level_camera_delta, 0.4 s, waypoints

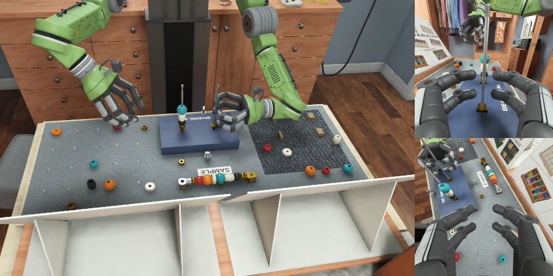R -163 573 641, 64 76 -12, -19 0 -98, 30, tips 18 -23 147, 18 23 147, -18 23 147, -18 -23 147. L 59 649 752, -98 -1 -19, -19 -3 98, 24, tips 18 20 130, 18 -20 131, -18 -20 131, -18 20 131. Base. Camera 757, 4 71 70, 100 -6 0

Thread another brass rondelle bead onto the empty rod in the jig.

R500500500500500500499t500499500i500500500m500500500r500500500 L531484506t500500500i500500500m500500500r500500500 B500500500
